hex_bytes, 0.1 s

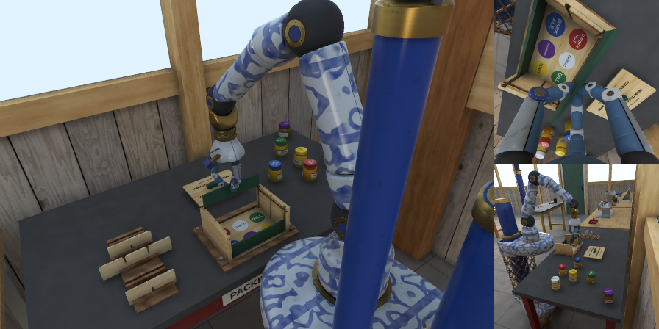R -69 530 766, 3 100 -4, -54 5 84, 3, tips 0 -12 146, 7 4 144, -6 5 144. Base. Camera 660, -2 52 86, 100 5 0

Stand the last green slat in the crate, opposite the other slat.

7FD7F6833800800800FFF800800800800800800800800800800800800
